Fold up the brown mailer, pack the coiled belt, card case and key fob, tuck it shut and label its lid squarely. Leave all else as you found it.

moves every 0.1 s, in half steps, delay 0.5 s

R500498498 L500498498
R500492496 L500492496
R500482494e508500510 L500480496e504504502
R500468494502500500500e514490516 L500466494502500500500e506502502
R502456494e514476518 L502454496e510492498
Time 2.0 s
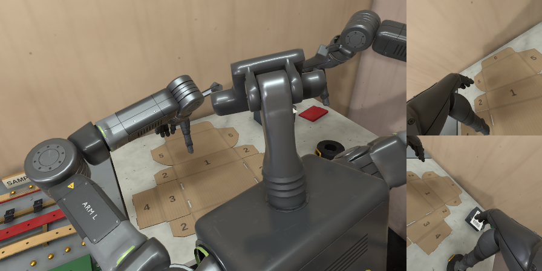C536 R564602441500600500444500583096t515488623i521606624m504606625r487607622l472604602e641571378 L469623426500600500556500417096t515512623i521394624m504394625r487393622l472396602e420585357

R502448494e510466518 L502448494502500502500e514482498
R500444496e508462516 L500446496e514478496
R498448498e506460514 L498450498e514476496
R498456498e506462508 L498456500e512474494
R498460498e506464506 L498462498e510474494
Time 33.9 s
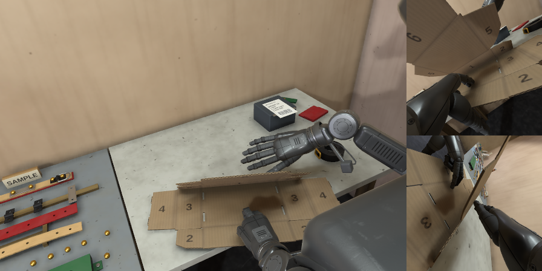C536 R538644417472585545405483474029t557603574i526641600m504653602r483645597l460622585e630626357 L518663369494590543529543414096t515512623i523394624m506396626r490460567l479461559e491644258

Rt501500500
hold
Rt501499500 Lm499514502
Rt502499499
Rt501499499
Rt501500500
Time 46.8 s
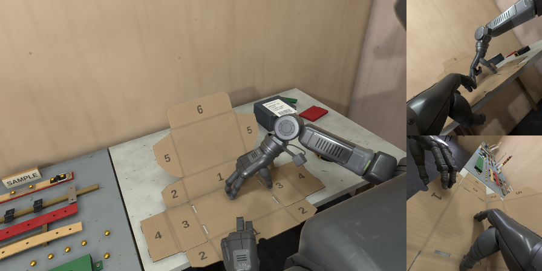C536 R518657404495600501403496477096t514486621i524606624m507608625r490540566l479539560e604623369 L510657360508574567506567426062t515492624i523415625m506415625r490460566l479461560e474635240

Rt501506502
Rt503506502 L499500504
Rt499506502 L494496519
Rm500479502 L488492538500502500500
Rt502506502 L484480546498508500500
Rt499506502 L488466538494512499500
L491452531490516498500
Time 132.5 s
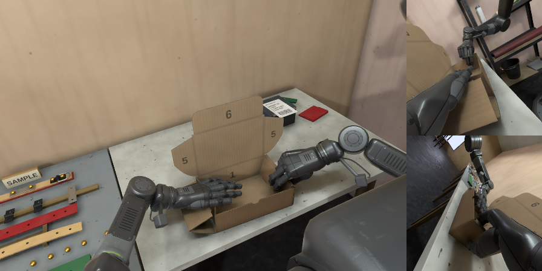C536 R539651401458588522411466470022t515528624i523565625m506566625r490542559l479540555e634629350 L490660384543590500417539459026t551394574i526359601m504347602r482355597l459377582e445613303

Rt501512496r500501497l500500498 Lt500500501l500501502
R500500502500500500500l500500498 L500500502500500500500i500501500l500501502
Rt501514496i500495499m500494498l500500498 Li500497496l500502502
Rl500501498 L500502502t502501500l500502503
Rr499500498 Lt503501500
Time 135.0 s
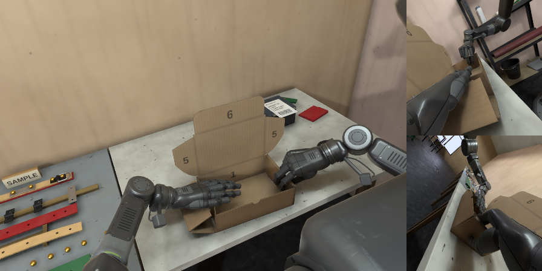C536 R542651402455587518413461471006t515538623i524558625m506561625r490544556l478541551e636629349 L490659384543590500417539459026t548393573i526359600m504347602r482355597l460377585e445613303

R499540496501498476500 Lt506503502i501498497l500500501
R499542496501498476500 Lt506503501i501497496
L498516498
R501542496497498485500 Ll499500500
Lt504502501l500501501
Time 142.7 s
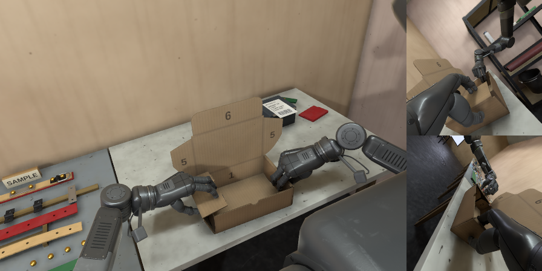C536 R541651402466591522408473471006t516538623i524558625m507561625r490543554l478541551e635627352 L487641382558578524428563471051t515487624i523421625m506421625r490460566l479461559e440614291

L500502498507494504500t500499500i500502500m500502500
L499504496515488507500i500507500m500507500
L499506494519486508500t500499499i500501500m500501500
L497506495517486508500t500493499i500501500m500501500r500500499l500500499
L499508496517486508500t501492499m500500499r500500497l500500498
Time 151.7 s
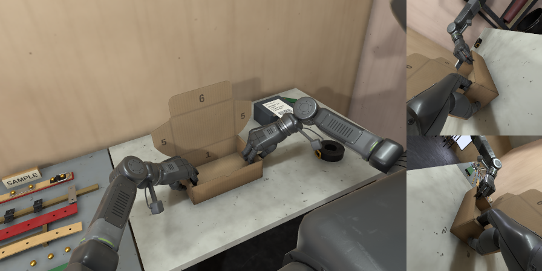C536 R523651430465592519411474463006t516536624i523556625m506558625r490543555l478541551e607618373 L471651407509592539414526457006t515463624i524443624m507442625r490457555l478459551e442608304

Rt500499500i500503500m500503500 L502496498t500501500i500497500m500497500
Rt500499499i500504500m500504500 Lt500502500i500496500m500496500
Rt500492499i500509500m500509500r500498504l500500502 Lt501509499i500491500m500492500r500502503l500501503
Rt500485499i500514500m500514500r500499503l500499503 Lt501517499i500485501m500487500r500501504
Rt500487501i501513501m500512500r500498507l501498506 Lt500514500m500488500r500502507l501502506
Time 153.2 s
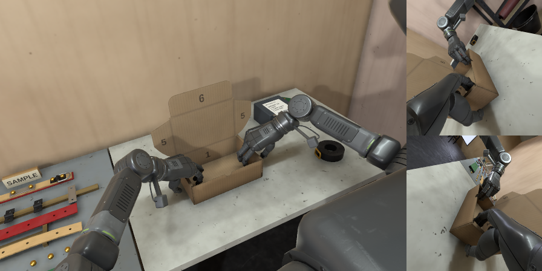C536 R523651430473594522409482463041t515518625i524575626m506575625r490541564l478539558e606617374 L472651407502594534412518456042t515482624i524425626m506425625r490459565l478461558e441605306

R502426498t500484500i500516500m500515500 L500424500t500511500i500488500m500488500r500500499e479466504
R506422499500502500500t500482500i500517500m500517500 L497420495
R518436500498508500500t500482500i500517500m500518500 L493432486497496497500
R536460506495520497500t500485498m500516499 L485452476493490494500r500499499
R553482510491528496500i500507499m500510500 L481470467492486492500
R565494512490532498500t500495499i500504499 L476478460492484492500
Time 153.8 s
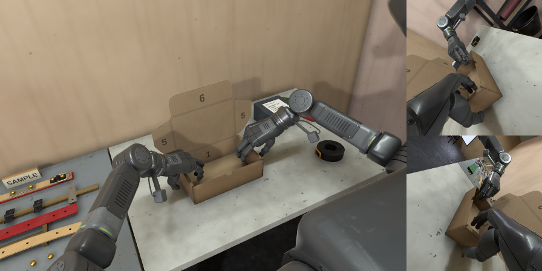C536 R523644430473594522409482463056t515512625i524582626m506582625r490540566l479539559e607616375 L472645408502594534412518456058t515489624i524417626m506417625r490460568l479461560e440604306

R569500511488534497500 L472482457490484492500
R569500511488536497500 L472484457490484492500
R569500513489536495500 L472486457488482491500
R571500513491536496500 L472486457488482491500
R571500513491536496500 L471484457490484492500
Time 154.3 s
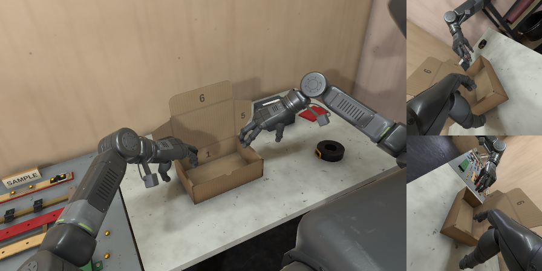C536 R531633432478595521404483478096t515489623i524603625m506606625r490540566l479539559e613613377 L469632402503595530416519449067t515494624i524412626m506412625r490460566l479461560e434597303

R571500513489536495500 L471484455490484490500
R569500513488536497500 L473484455490482490500
R569500513488536497500 L472484457488482491500
R569500513489536495500 L472484459488484491500e484476460
R570500515489536495500 L472484457488484491500
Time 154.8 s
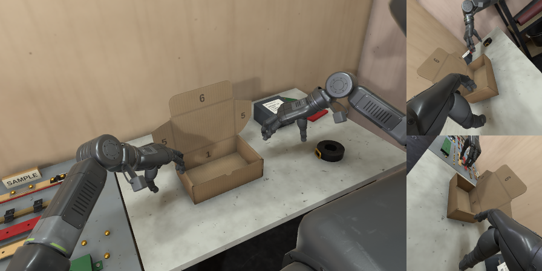C536 R549634435487598518402485511096t515488623i524604625m506606626r490540566l479539559e626614373 L461628391507598521427519435067t515494624i524412626m506412625r490460566l479461560e428595293

R568500515491534496500 L471484457490482492500
R569502513491534496500 L473486455490482492500
R571500513489536495500 L471486455490482490500
R571500513489536495500 L472484457490484490500
R555498510493528496500 L479486467492488492500
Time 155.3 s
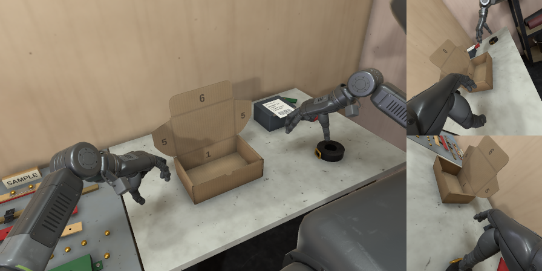C536 R567634439495599510410491543096t515488623i524604625m506606626r490540566l479539559e637613368 L454624380512598513439518423067t515494624i524412626m506412625r490460566l479461560e424591281

R528498504496514499500 L490492481495494497500
hold
R500500500 L500500500
hold
hold
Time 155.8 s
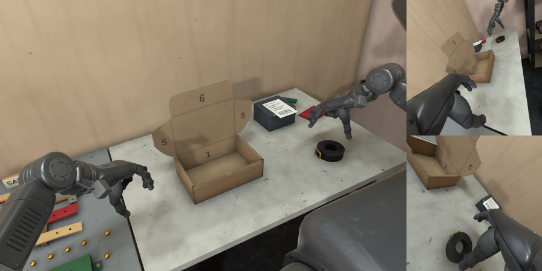C536 R585635442500600502428499569096t515488623i524604625m506606626r490540566l479539559e644610365 L447621369519598507453515413067t515494624i524412626m506412625r490460566l479461560e421585270

hold
R500526498t500503501i500499500m500499500
R500554498t500507502i500497501m500496500r500500499l500500499
R500568500t500502501i500499500m500499500r500501500l500499500
R500564500t500499500i500504499r500500501l500500501
R500556500r500500501
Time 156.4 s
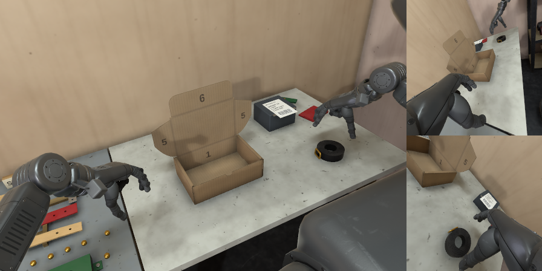C536 R587635443500600501430499572096t515488623i524604625m506606626r490540566l479539559e646609364 L446621367520598505455514412067t515494624i524412626m506412625r490460566l479461560e421584268

R500544498
R502534498
R500526498
R500514498
hold
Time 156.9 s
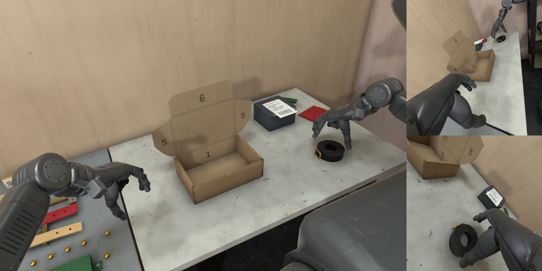C536 R587647443500600500430500571096t515491624i524600626m506605626r490540566l478539559e645613362 L446621367520598505455514412067t515494624i524412626m506412625r490460566l479461560e421584268

hold
hold
hold
Rt500505501i500498501m500498500
Rt500508501i500496501m500496500
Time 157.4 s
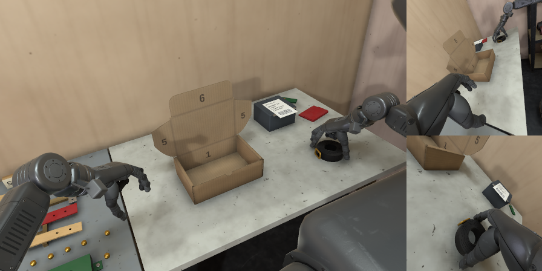C536 R587656443500600500430500571096t515489623i524604625m506605626r490540566l478539560e643616360 L446621367520598505455514412067t515494624i524412626m506412625r490460566l479461560e421584268

Rm500496500
Rt500505500i500497500m500496500
Rt500504500i500497500m500496500
Rt500505500i500497499m500496500
Rt500505500i500497500m500496500
Rt500505500i500497500m500496500
Rt500505500i500495500m500495500
Rt500505500i500496500
Rt500506500i500496500m500495500
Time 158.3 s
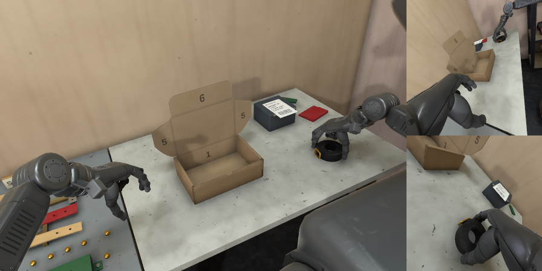C536 R587656443500600501430499571086t515498624i524598626m506599626r490540566l478539560e644616360 L446621367520598505455514412067t515494624i524412626m506412625r490460566l479461560e421584268

Ri500495500m500495500
Rt500501500
Ri500495500m500495500
Ri500494500m500495500
Ri500494500
Rm500495500
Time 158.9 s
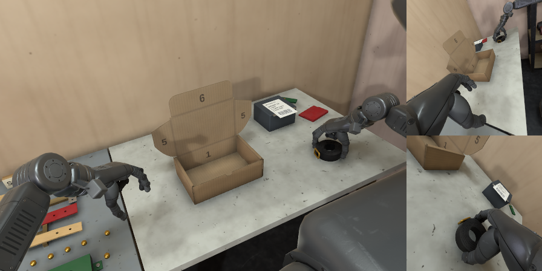C536 R587656443500600501430500571076t515502624i524594625m506593626r490540566l478539560e644616360 L446621367520598505455514412067t515494624i524412626m506412625r490460566l479461560e421584268

Rt500503501i500494501m500495500
hold
Rt500503500i500495500m500495499
Rt500502501i500497500m500495500
Ri500497500m500495500
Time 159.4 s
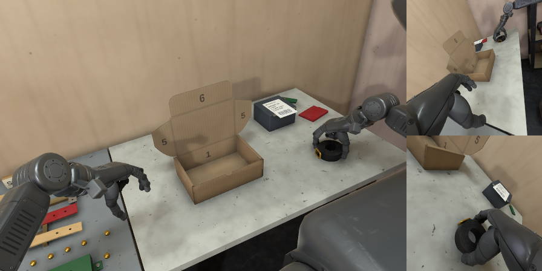C536 R587656443500600501430499571075t515499624i524590625m506590626r490540566l478539560e644616360 L446621367520598505455514412067t515494624i524412626m506412625r490460566l479461560e421584268

Ri500496500m500495500
Rt501502501m500495500
Ri500496500m500495500
Rt500502501i500496500m500494500
Rt500502501i500496500
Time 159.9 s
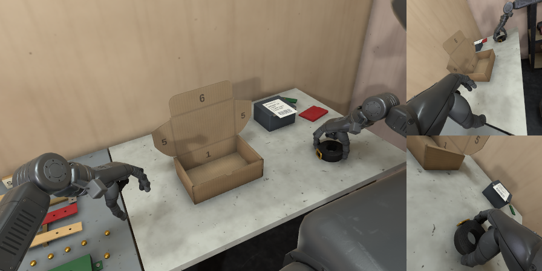C536 R587656443500600501430499571076t514495624i524587626m507586626r490540566l478539560e644616360 L446621367520598505455514412067t515494624i524412626m506412625r490460566l479461560e421584268

Rm500494499
Rt500502501i500496500m500494499
Ri500495499m500494499
Rt500502501i500495500
Rt500502501i500495500m500494500
Rt501500500i500495500
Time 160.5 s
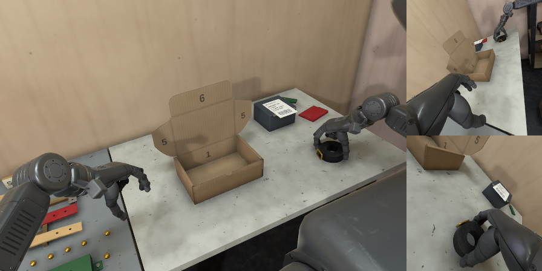C536 R587656443500600501430499571076t515492624i524584626m507583626r490540566l478539560e644616360 L446621367520598505455514412067t515494624i524412626m506412625r490460566l479461560e421584268

Rm499494499
Rt500502501i500495500m499493499
Rt500502501i500495500
Ri500495500
Rt500503501i500494499m500494499
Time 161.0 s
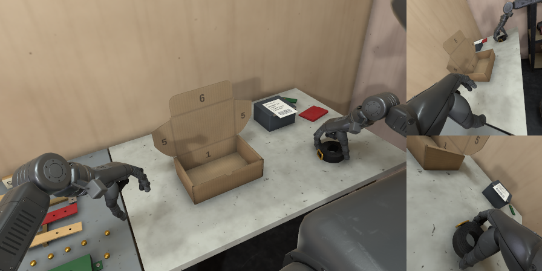C536 R587656443500600501430500571077t515489623i524581626m507580626r490540566l478539560e644616360 L446621367520598505455514412067t515494624i524412626m506412625r490460566l479461560e421584268

Rm500494499
Ri500494499m500494499
Rm500494499
Ri499495500m500494499
Rm500494499
Ri499495500m500499500
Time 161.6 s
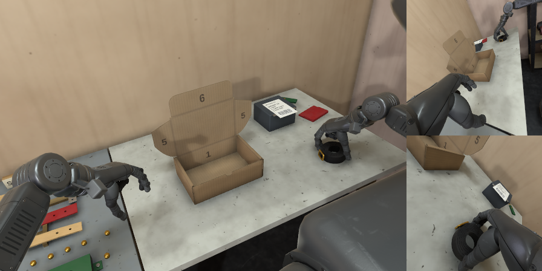C536 R587656443500600501430500571077t515484622i524577626m506576626r490540566l478539560e644616360 L446621367520598505455514412067t515494624i524412626m506412625r490460566l479461560e421584268

Ri500494500
hold
Rt500512504i500497499m500496499
Rt500519505i499494498m500493498r500500498l501500498
Rt500524505i499491498m499490497r500500497
Rt500523505i499490498l501500497
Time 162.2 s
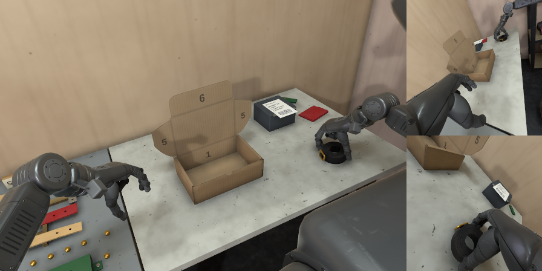C536 R587656443500600501430500571076t515483621i524574626m507574626r490540566l478539560e644616360 L446621367520598505455514412067t515494624i524412626m506412625r490460566l479461560e421584268

Rr500500497l501500497
Rt500519503r500500497
Rr500500497l500500498
Rr500500497l500500498
Rl500500498
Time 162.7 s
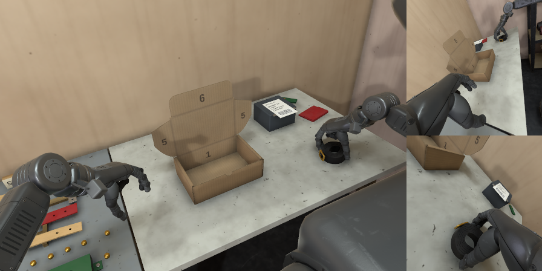C536 R588656443500600500430500571068t515490624i524574626m507573626r490540564l479539558e644616360 L446621367519598505455514412067t515494624i524412626m506412625r490460566l479461560e421584268

Rr500501497l500501498
Rl500501498
Rr500501498l500501498
Rr500501498
Rl500501499
Rr499501499l500501499
Rr499501499
Rr500502499
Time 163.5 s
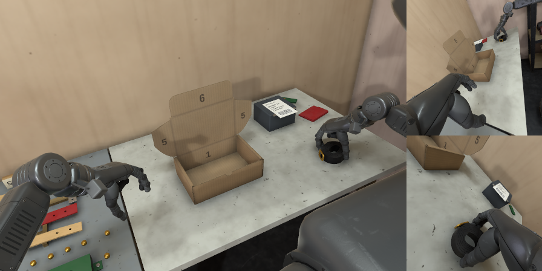C536 R587656443500600501430500571066t515492624i524573626m506573626r490541558l479540553e644616360 L446621367520598505455514412067t515494624i524412626m506412625r490460566l479461560e421584268

hold
Rr500501500
hold
R500488500
R500468500
R500438500
R500412498
R493404496
R479412493
R454436486498498500500
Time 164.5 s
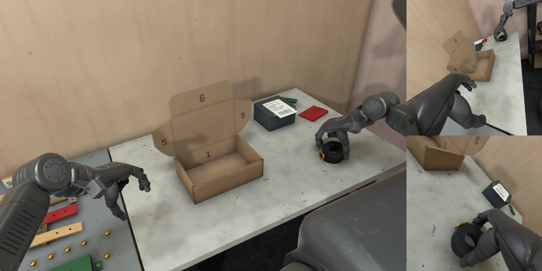C536 R587655443500600500430500571066t515492624i524573626m506573626r490543556l478542551e644616360 L446621367520598505455514412067t515494624i524412626m506412625r490460566l479461560e421584268

R425464480498496500500
R404486473500494500500
R394494471500494500500
R394498471500494500500e430524520
R394498471500494500500
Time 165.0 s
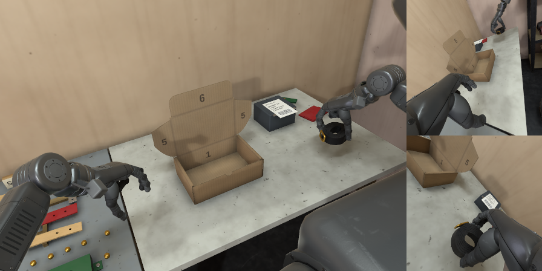C536 R584635442500600501430499571066t515492624i524573626m506573626r490543556l478542551e645610364 L446621367519598505455514412067t515494624i524412626m506412625r490460566l479461560e421584268

R394498471500494500500
R396496471502496500500
R396498471502496500500
R396498469500494502500
R396496471500494502500
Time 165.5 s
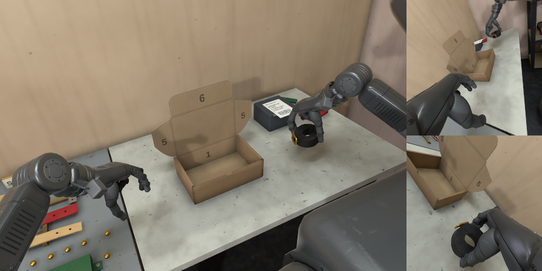C536 R559632436500600500427500568066t515492624i524574626m506573626r490543556l478542551e632613371 L446621368519598505455514412067t515494624i524412626m506412625r490460566l479461560e421584268

R398496472500494500500
R396496471502494500500
R396498471502494500500
R394498471500494502500e425480508
R396496471500494502500e428470511
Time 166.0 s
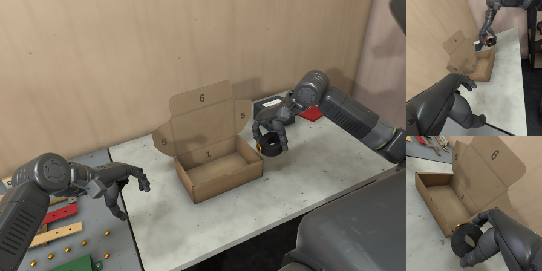C536 R531632428500600500423500564066t515492624i524574626m506573626r490543556l478542551e612616375 L446621368520598505455514412067t515494624i524412626m506412625r490460566l479461560e421584268

R400496472e425470506
R398496472500496500500
R419498476500496500500
R460496487
R495498497
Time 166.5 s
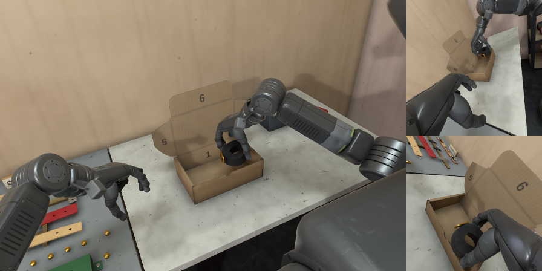C536 R504632421500600500420500560066t515492624i524574626m506573626r490543556l478542551e591613377 L446621367520598505455514412067t515494624i524412626m506412625r490460566l479461560e421584268

hold
hold
R502496498
hold
hold
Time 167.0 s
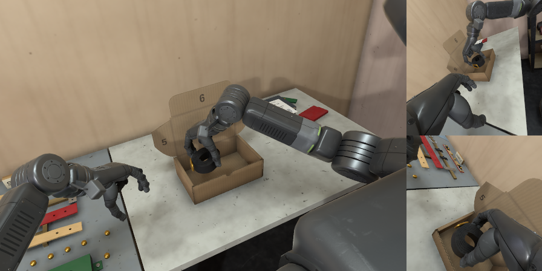C536 R484632416501600500418501558066t515492624i524574626m506573626r490543556l478542551e575607376 L446621367520598505455514412067t515494624i524412626m506412625r490460566l479461560e421584268

hold
hold
R500526510
R496558520
R496574518
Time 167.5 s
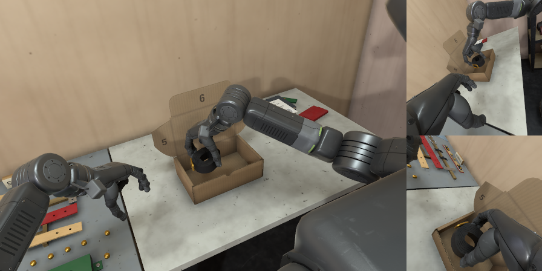C536 R485632416500600500418500558066t515492624i524574626m506573626r490543556l478542551e575608376 L446621367520598505455514412067t515494624i524412626m506412625r490460566l479461560e421584268

R498568510
R500560502
R502550500
R502536498
R502524498
R502510498
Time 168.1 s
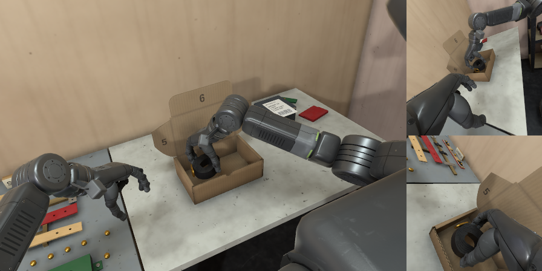C536 R484642419501600500418501558066t515492624i524574626m506573626r490543556l478542551e574609375 L446621367520598505455514412067t515494624i524412626m506412625r490460566l479461560e421584268

hold
hold
hold
hold
hold
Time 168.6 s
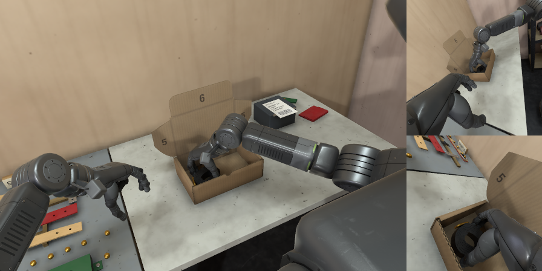C536 R483654420500600500418500558066t515492624i524574626m506573626r490543556l478542551e574613372 L446621367520598505455514412067t515494624i524412626m506412625r490460566l479461560e421584268

R504496501
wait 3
R502498498t501516503i499494499m500494498l500500501
Rt500510502i500506501m500507500r500500503l501498502
Rt500505501i500520501m500521500r500498505l500499504
Rt500503500i500522499m500523499r500497508l500498505
Ri500518498m500519498l500499504
Rm500510499r500499505l500500502
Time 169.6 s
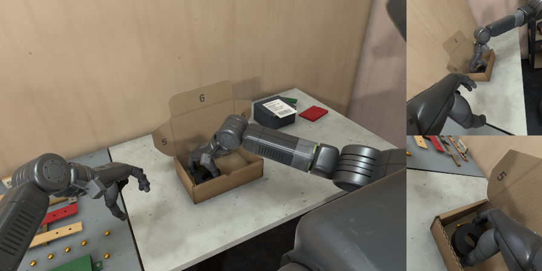C536 R484655420500600500418500558066t515492624i524574626m506573626r490543556l478542551e574613372 L446621367520598505455514412067t515494624i524412626m506412625r490460566l479461560e421584268

Ri500502500m500502500r500500502l501500502
hold
Rr500500501
Ri500499500m500499500l500500502
hold
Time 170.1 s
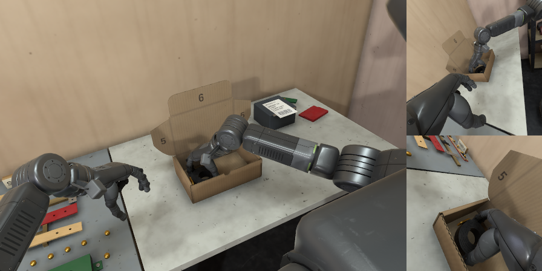C536 R484655420500600500418500558087t515495624i524597626m507598625r490540564l478539556e574613371 L446621367520598505455514412067t515494624i524412626m506412625r490460566l479461560e421584268

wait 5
R502466498t500499500i500501500m500501500
R505436497
R506414493
R511414486
R529422488500502502500
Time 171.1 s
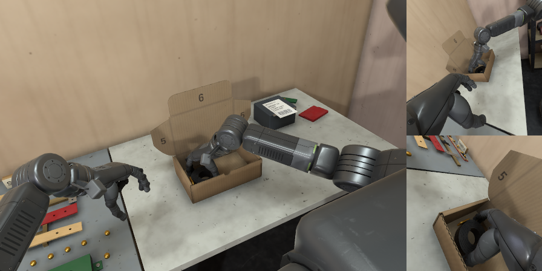C536 R484655420500600500418500558089t515495624i524599625m507599625r490540566l478539560e574613371 L446621367520598505455514412067t515494624i524412626m506412625r490460566l479461560e421584268

R555438493500506502500
R583464506500512500500
R601482516500514500500e575512512
R608492519498516500500
R610492520498516500500
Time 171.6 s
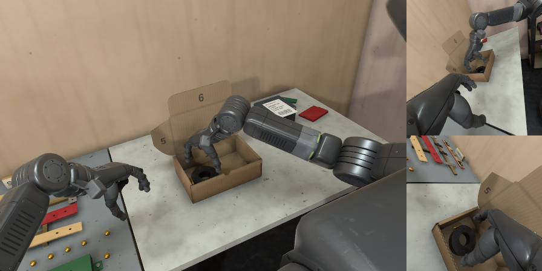C536 R485638418500600500418500558091t515494624i524600625m507600625r490540566l478539560e575610374 L446621367520598505455514412067t515494624i524412626m506412625r490460566l479461560e421584268

R608492519498516500500
R608492521500516500500
R608492521500516498500
R610494520500516498500
R610492520498518500500
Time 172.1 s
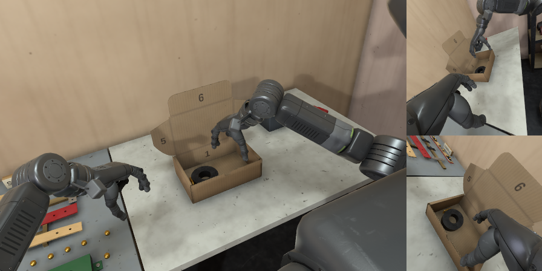C536 R508631421499600500426499567091t515494624i524600625m507600625r490540566l478539560e591613377 L446621368520598505455514412067t515494624i524412626m506412625r490460566l479461560e421584268

R610492522498518500500
R610492522500516500500
R610492520500516500500
R608492519500516500500
R608492521500516500500
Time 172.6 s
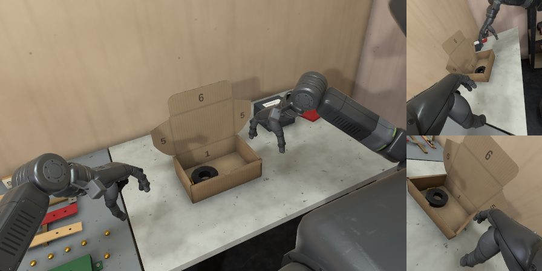C536 R535630426500600501436499577091t515494624i524600625m507600625r490540566l478539560e613615375 L446621367520598505455514412067t515494624i524412626m506412625r490460566l479461560e421584268

R608494521500516498500
R608492519500516500500
R608492519498516500500
R600492520500516500500
R565496512
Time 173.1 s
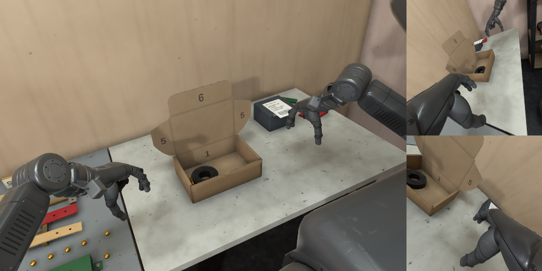C536 R563628432499600501449499586091t515494624i524600625m507600625r490540566l478539560e633613370 L446621367520598505455514412067t515494624i524412626m506412625r490460566l479461560e421584268

R526498504500504498500
hold
hold
hold
hold
